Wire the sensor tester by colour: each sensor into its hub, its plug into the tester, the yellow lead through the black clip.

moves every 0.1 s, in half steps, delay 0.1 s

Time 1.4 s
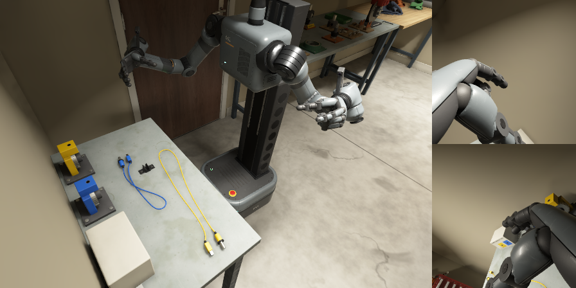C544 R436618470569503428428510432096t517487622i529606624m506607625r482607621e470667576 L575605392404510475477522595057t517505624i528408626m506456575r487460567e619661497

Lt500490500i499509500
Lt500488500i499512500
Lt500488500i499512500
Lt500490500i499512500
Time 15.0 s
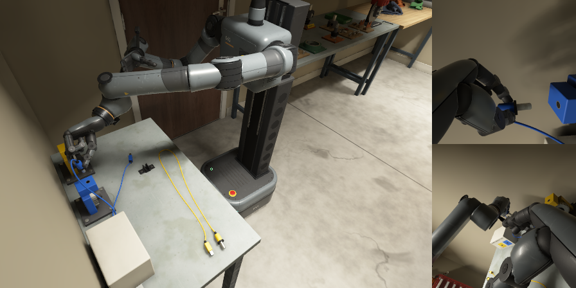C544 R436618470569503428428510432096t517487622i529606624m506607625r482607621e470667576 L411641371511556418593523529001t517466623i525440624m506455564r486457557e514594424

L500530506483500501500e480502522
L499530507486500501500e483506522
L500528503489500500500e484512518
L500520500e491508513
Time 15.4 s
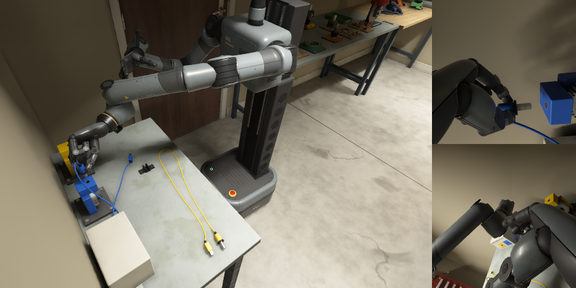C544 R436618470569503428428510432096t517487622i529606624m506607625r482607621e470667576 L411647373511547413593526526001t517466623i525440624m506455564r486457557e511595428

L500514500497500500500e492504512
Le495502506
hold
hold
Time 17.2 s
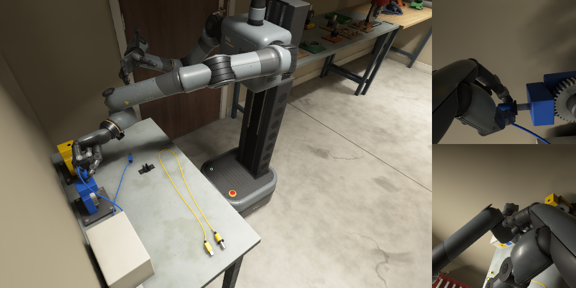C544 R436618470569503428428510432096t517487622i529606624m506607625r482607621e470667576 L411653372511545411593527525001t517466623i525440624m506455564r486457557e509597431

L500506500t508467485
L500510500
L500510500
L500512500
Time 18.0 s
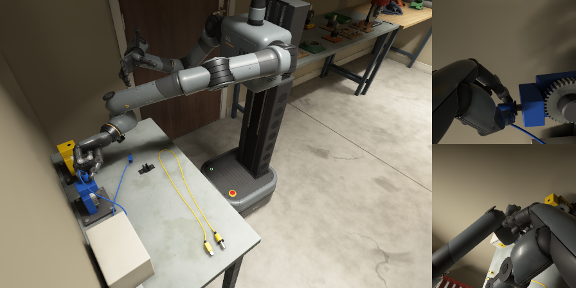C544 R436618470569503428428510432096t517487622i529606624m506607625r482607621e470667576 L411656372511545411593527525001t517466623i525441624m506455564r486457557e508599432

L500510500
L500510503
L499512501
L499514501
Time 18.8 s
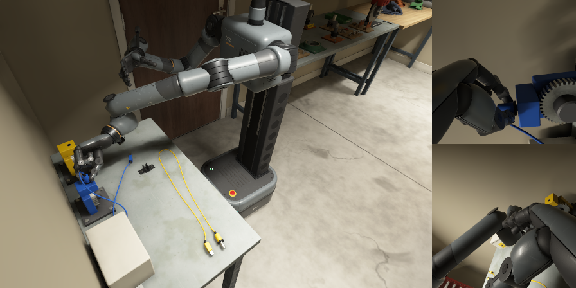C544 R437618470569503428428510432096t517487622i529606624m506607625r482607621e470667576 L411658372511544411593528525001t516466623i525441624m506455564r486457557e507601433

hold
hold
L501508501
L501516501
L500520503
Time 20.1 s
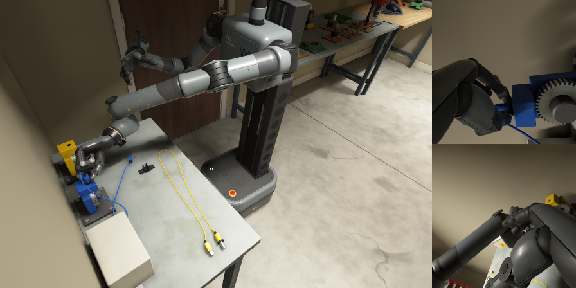C544 R437618471569503427428509432096t517487622i529606624m506607625r482607621e470667576 L411659372510542410592530525000t511463622i525440625m506455564r486457557e506604434

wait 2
L500530500
L500520500
L500510500
L499502501
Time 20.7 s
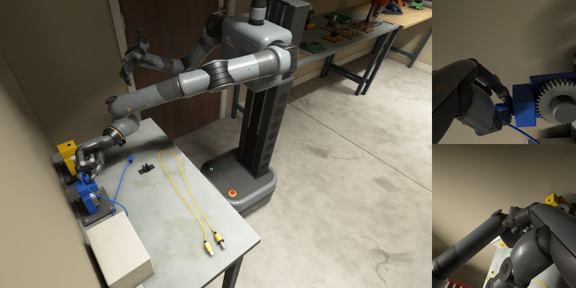C544 R437618471569503427428510432096t517487622i529606624m506607625r482607621e470667576 L411659372510543410592530525000t512463623i525440625m506455564r486457557e507603434

L499498501
L500496500
hold
hold
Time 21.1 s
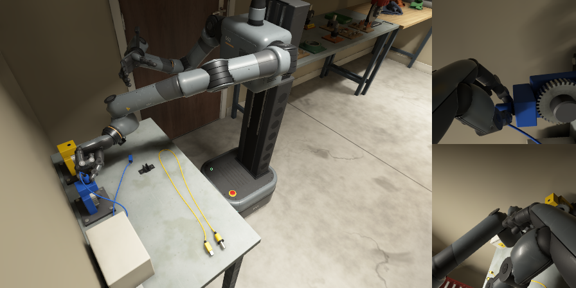C544 R436618470569503428428510432096t517487622i529606624m506607625r482607621e470667576 L411659372511544411593528525000t513464623i525440625m506455564r486457557e507601433

hold
L500500503
L500502503t505476490i498524489
Lt502492497i499509497
Lt500501500i500499500
Lt500501500i500499500
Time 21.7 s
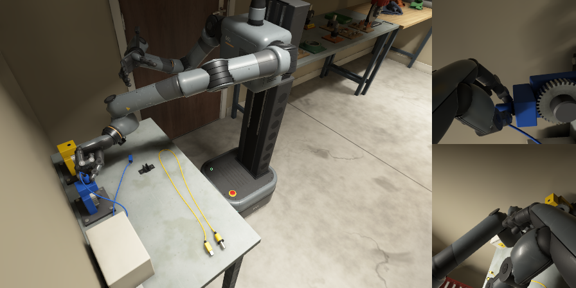C544 R436618470569503428428510432096t517487622i529606624m506607625r482607621e470667576 L411659372511544411593528525001t512465623i525439625m506455564r486457557e507601433

Lt500501500i500498500
L500502500t500502500i500499500
Lt501507500i500495500m500500502r500501502
Lt503513500i501489499m500501505r500501505
Lt504510500m500502507r500501505
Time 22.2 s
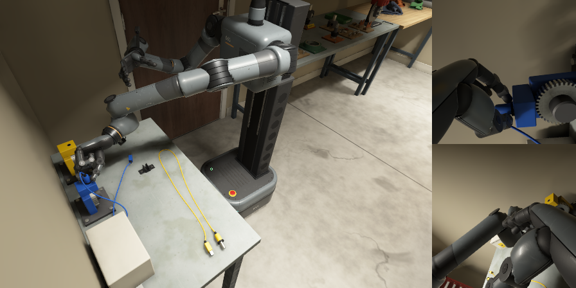C544 R436618470569503427428510432096t517487622i529606624m506607625r482607621e470667576 L411659373511544411593527525007t512468623i525436625m506455564r486458557e507601433

Li500496500m500501507r500501506
L500498500i500501500m500500506r500501505
L500496506r500501504
L499492516
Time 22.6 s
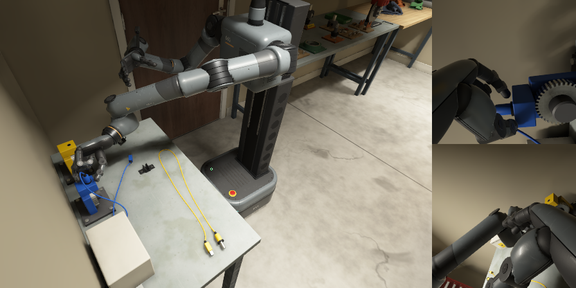C544 R436618470569503427428510432096t517487622i529606624m506607625r482607621e470667576 L411659373511544411593527525019t516478623i526428625m506457572r487459564e507601433

L497486527m500500501r500500501
L493478540t501500501r500500501
L491474554m500500501
L493470564
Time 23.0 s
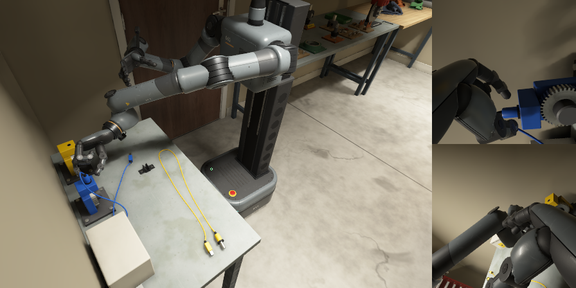C544 R436618470569503428428510432096t517487622i529606624m506607625r482607621e470667576 L411656378511544411593527525019t516479623i526429625m506457574r487460566e507598433

L496466570503498500500
L503464568506496503500
L521470552513492507500
L542480528522490509500
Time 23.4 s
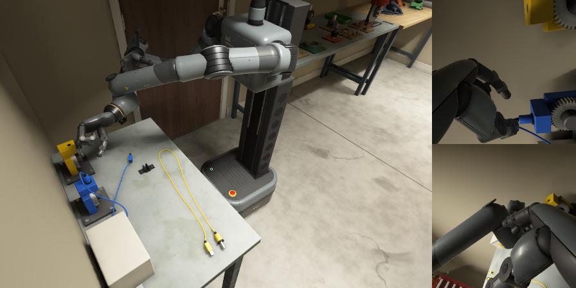C544 R436618470569503428428510432096t517487622i529606624m506607625r482607621e470667576 L410649393511546412592528526019t517478624i526429625m506456575r487460567e507590436

L561486507529488510500
L571492494530486511500
L576494488532484513500
L575498490533484511500
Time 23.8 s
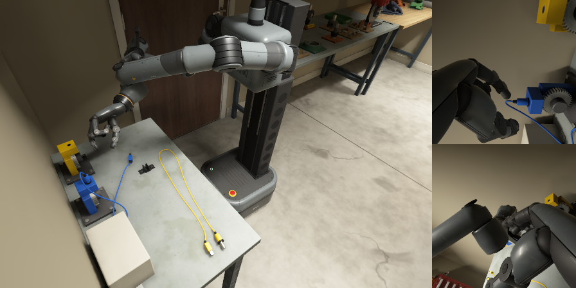C544 R436618470569503428428510432096t517487622i529606624m506607625r482607621e470667576 L422646396514562423588528539019t517478624i526429625m506456575r487460567e515580428

L575496490533482511500
L576496488533482511500
L576496488535484513500
L576496488533484514500
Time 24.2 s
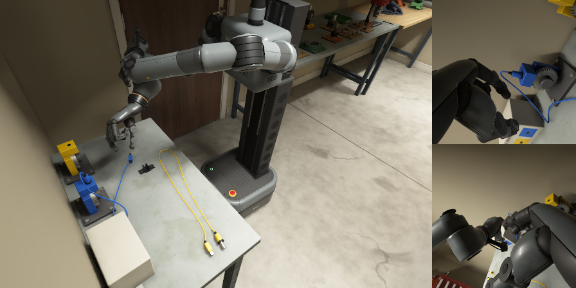C544 R436618470569503428428510432096t517487622i529606624m506607625r482607621e470667576 L438646395516579441580524555019t517478624i526429625m506456575r487460567e529574417

L577498487532484513500
L576498488533484511500
L576498488535484513500
L577498490535484513500
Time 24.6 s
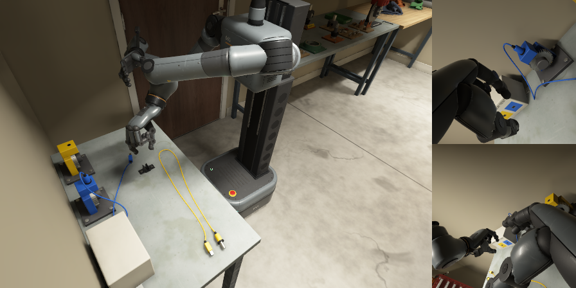C544 R436618470569503428428510432096t517487622i529606624m506607625r482607621e470667576 L454645393513592464571517568019t517478624i526429625m506456575r487460567e547572408

L577498490533484511500
L576498488533484511500
L576498488533484511500
L577498490532484513500
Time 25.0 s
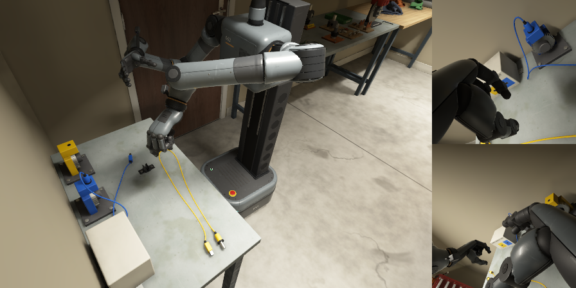C544 R436618470569503428428510432096t517487622i529606624m506607625r482607621e470667576 L470645392507599489561504579019t517478624i526429625m506456575r487460567e567574404

L576500491532486513500
L576500491533486511500
L576500491533486511500
L577498490532484513500
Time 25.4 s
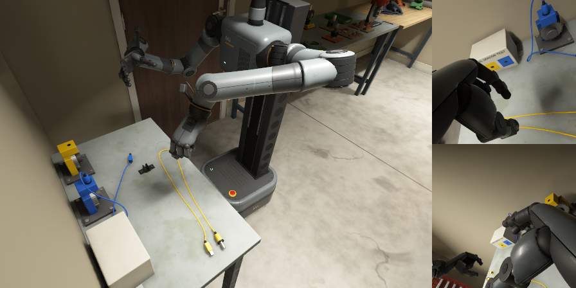C544 R437618470569503428428510432096t517487622i529606624m506607625r482607621e470667576 L486644390498599513553490584019t517478624i526429625m506456575r487460567e588578405

L577500490532484513500
L577500490533486511500
L578502492533486511500
L578502492532484513500
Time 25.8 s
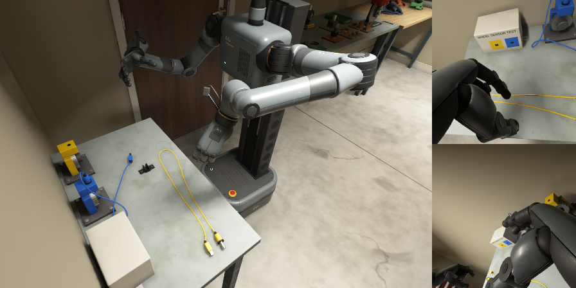C544 R437618470569503428428510432096t517487622i529606624m506607625r482607621e470667576 L502644388487593535544474586019t517478624i526429625m506456575r487460567e606582412

L573502494532486513500
L566502493529488510500
L552500494523490508500
L532500497514494505500
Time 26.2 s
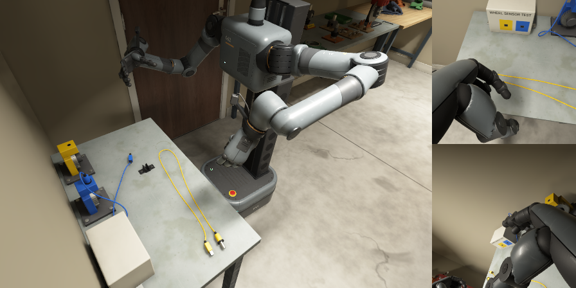C544 R437618470569503428428510432096t517487622i529606624m506607625r482607621e470667576 L517644387474581553538458582019t517478624i526429625m506456575r487460567e619584421

L515500498
hold
hold
hold
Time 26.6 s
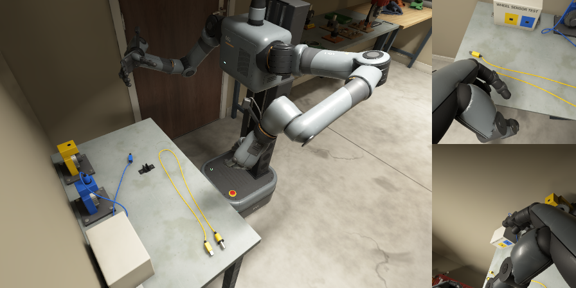C544 R436618470569503428428510432096t517487622i529606624m506607625r482607621e470667576 L521643387471577557537454581019t517478624i526429625m506456575r487460567e622585423

Rm500499500
Rm500485500r501492501
Rm500453486r503463497
Ri500499500m500445466r505438472
Rm500457454r504446451
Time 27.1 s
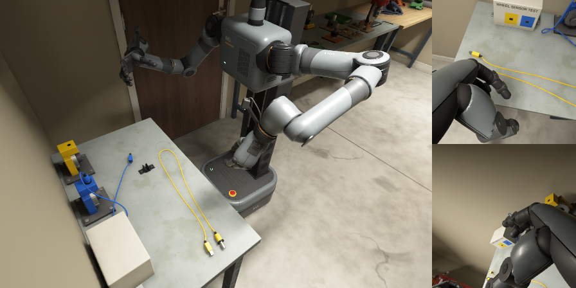C544 R436618470569503427428510432093t517487622i529606624m506587623r483594622e470667576 L521643387471577557537454581019t517478624i526429625m506456575r487460567e622585423

Rm500481464r502472455
Rr500493475
hold
Rr500500494
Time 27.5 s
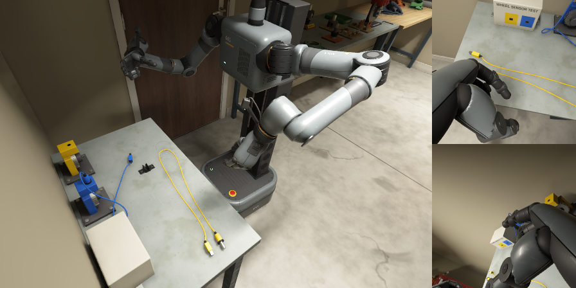C544 R436618470569503427428510432071t517487622i529605624m506544577r487540573e470667576 L521643387471577557537454581019t517478624i526429625m506456575r487460567e622585423

Rt500505502i499490502
Rt500511502i498484502
Ri499485501
Rt500510501i499489500
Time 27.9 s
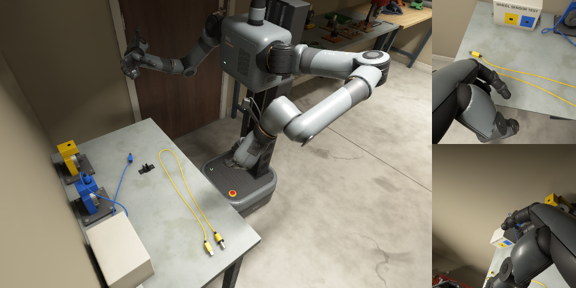C544 R436618470569503428428510432061t517492623i528596625m506544575r487540567e470667576 L521643387471577557537454581019t517478624i526429625m506456575r487460567e622585423

Rt500511500i499490500
Rt500510500i499489500
Rt500509500i499490500
Rt500509500i499489500
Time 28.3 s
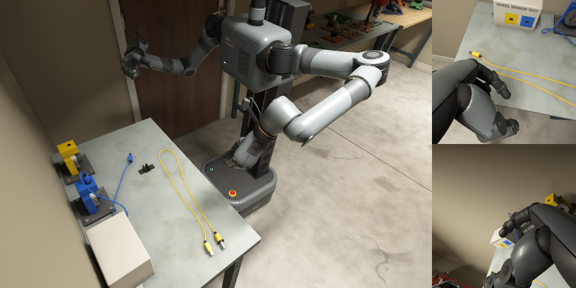C544 R436618470569503428428510432041t517505624i527581625m506544575r487540567e470667576 L521643387471577557537454581019t517478624i526429625m506456575r487460567e622585423

Rt500509500i499487500
Rt500508500i500493500
Rt500508499i500494499
Rt500510499
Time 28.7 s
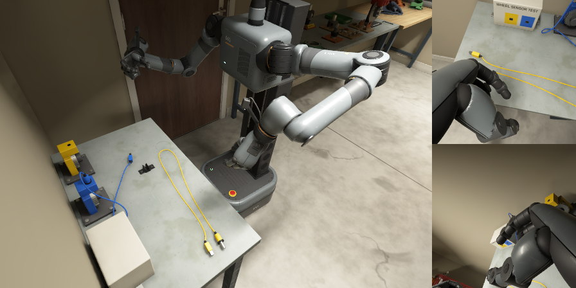C544 R436618470569503428428510432024t517515624i525568625m506544575r487540567e470667576 L521643387471577557537454581019t517478624i526429625m506456575r487460567e622585423

Rt500504500
Rt501511498i499486496m500500498r500500498
Rt499500500i500500501m500500499r500500499
Rt499504500i500503501r500500501
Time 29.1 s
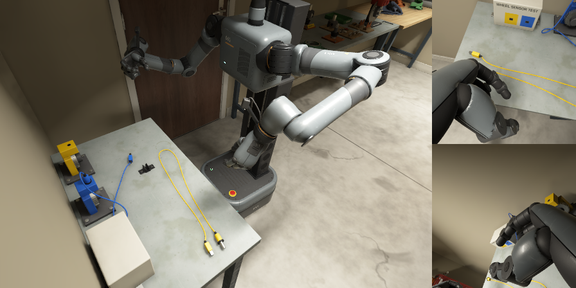C544 R436618470569503428428510432013t517524623i525562624m506544575r487540567e470667576 L521643387471577557537454581019t517478624i526429625m506456575r487460567e622585423

Rt501517496i499489496m500500499r500500499
Rt500502500i500503500m500500501r500500501
Rt500498501
Rr500500501
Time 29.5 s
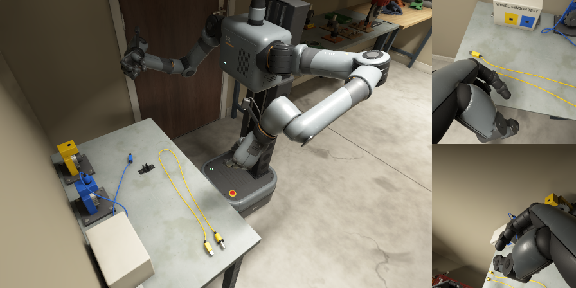C544 R436618470569503428428510432000t517536621i524555622m506544574r487540566e470667576 L521643387471577557537454581019t517478624i526429625m506456575r487460567e622585423

hold
hold
B500500502
B500500508
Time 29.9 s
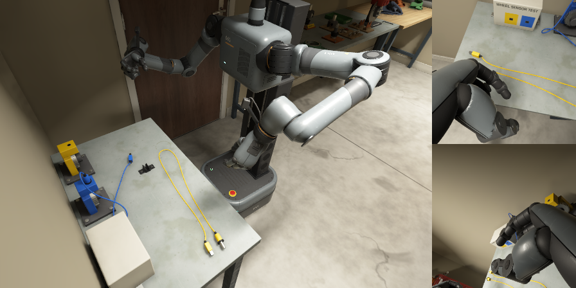C544 R436618470569503428428510432010t517528624i525565625m506544575r487540567e470667576 L521643387471577557537454581019t517478624i526429625m506456575r487460567e622585423

B500500517
L500500500501498501500 B500500526
L503500500 B500500535
R503500497 B500500542
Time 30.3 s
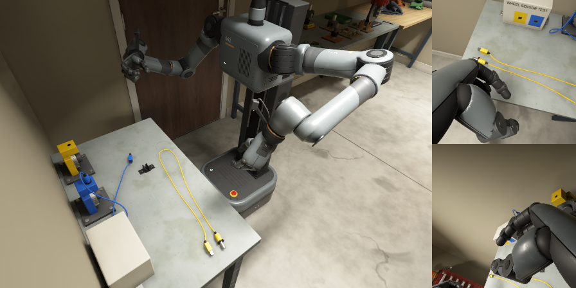C544 R440618464573503431431510428010t517528624i525565625m506544575r487540567e468667572 L529643385467576556532454583019t517478624i526429625m506456575r487460567e626585426

L503500500 B500500549
B500500556
L503500500 B500500562
B500500568
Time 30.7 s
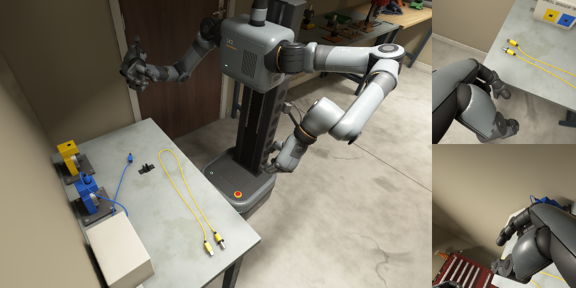C544 R451618447582503443443510418010t517528624i525565625m506544575r487540567e463667559 L551643382459576550519454586019t517478624i526429625m506456575r487460567e640585437

R503498500 B500500573
B500500577
B500500580
R500500500 B500500583
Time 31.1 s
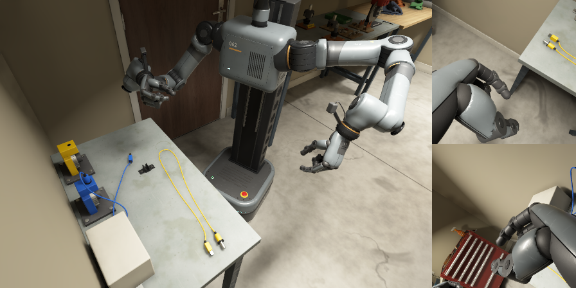C544 R471618425593503462462510408010t517528624i525565625m506544575r487540567e458667538 L583643385449576540500453589019t517478624i526429625m506456575r487460567e657585457

B500500585
L501500501 B500500585
B500500584
B500500583
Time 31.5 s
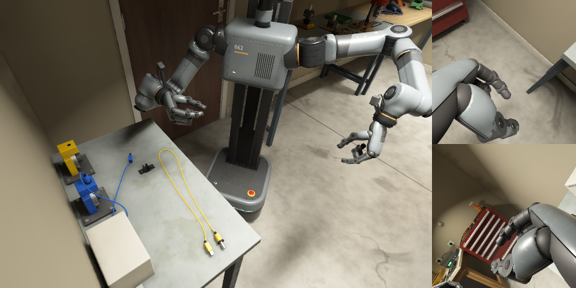C544 R499618407599503486486510401010t517528624i525565625m506544575r487540567e459667514 L618644395441576526478453586019t517478624i526429625m506456575r487460567e672585484

B500500581
B500500578
B500500573
B500500568
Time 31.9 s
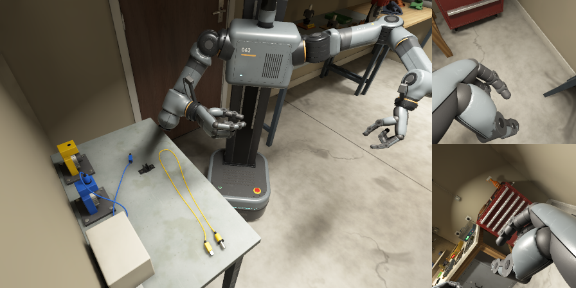C544 R529618397599503510510510401010t517528624i525565625m506544575r487540567e465667491 L647644414436576512459453578019t517478624i526429625m506456575r487460567e679585513

B500500563
R497500500 L499498499 B500500556
B500500549
L497500497 B500500542
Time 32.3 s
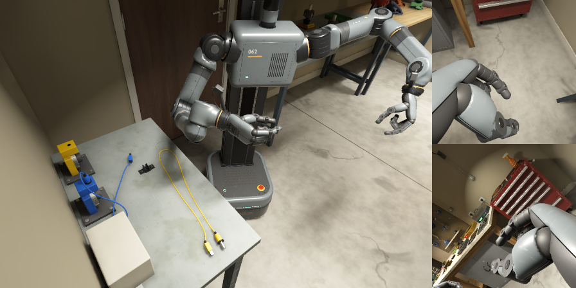C544 R553618394596503528528510404010t517528624i525565625m506544575r487540567e474667474 L667643432435576500445454570019t517478624i526429625m506456575r487460567e680585536

B500500534
R497500500 B500500526
B500500517
R497500500 L499500499 B500500508
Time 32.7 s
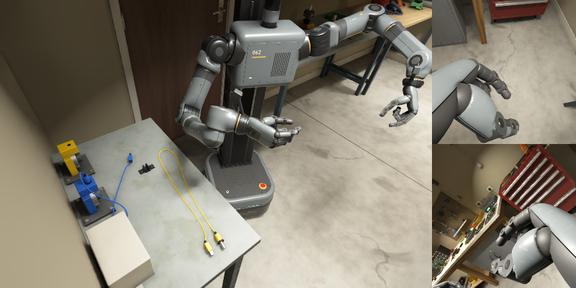C544 R566618395593503537537510407010t517528624i525565625m506544575r487540567e480667465 L675644442436576494439454564019t517478624i526429625m506456575r487460567e678585549

B504500502
B515500500
L500500497 B530500500
B543500501
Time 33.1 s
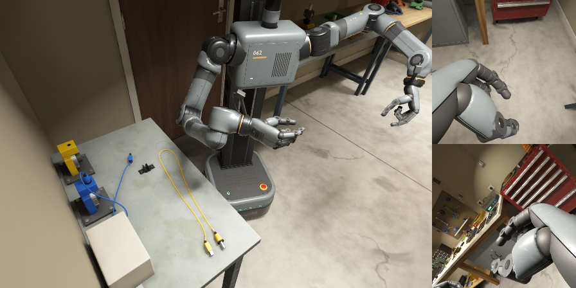C544 R568617392593503538537509408010t517528624i525565625m506544575r487540567e482667462 L676643441436576493438454564019t517478624i526429625m506456575r487460567e679585548

B553500501
B558500502
B560500502
B556500502
